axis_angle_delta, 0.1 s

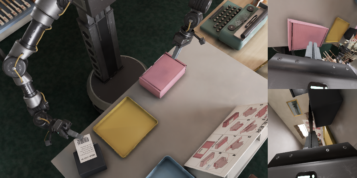R 450 -595 89, 95 32 0, 0 0 -100, 0. L 514 -4 170, -2 -50 -87, 4 -87 50, 4. Camera 969 -687 1270, -38 32 -87, 72 69 -6

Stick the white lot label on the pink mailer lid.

right position: -1.7 0.9 1.8; rotation: -0.18 -0.80 0.57 0.1; gripper: 0.0
left position: 0.0 0.0 0.0; gripper: 0.7
